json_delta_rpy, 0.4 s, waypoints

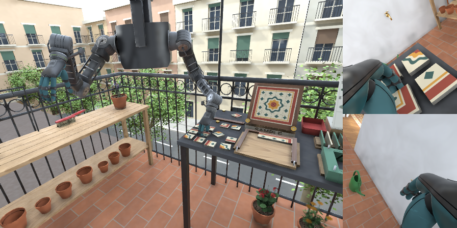R 557 -243 375, 0 0 -100, 100 0 0, 96, tips 15 -12 123, 21 106 124, 4 106 125, -13 107 122. L 230 370 14, 0 0 -100, -85 52 0, 49, tips 15 -15 124, 24 -79 125, 6 -79 125, -10 -40 63. Base. Camera 1209 273 533, -93 -10 -36, -8 99 -6

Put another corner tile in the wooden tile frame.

{"right": {"position": {"x": -0.1, "y": 0.0, "z": 0.1}}, "left": {"position": {"x": -0.2, "y": 6.1, "z": 23.8}, "rotation": {"roll": 0.2, "pitch": 0.2, "yaw": 0.0}, "grip": 0.36, "thumb": {"thumb_x": 1.5, "thumb_y": -18.0, "thumb_z": -2.3}, "index": {"index_x": -0.9, "index_y": 10.9, "index_z": -0.9}, "middle": {"middle_x": -0.3, "middle_y": 9.4, "middle_z": -1.5}, "ring": {"ring_x": 0.0, "ring_y": -1.0, "ring_z": -5.0}}}
